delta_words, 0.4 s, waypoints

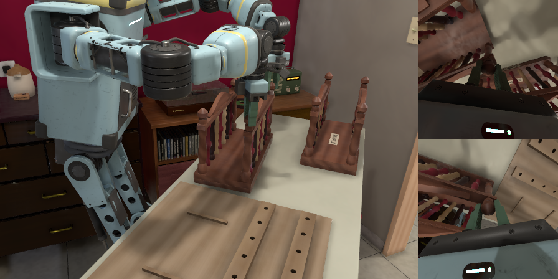R 119 356 905, 0 100 0, 22 0 -98, 28. L 234 356 1243, 0 100 0, 83 0 56, 28. Base. Camera 585, 1 42 91, 100 -2 0

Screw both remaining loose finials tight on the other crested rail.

R down 1 cw 53 close 28 L right 1 tipaway 0 close 28 B500500500
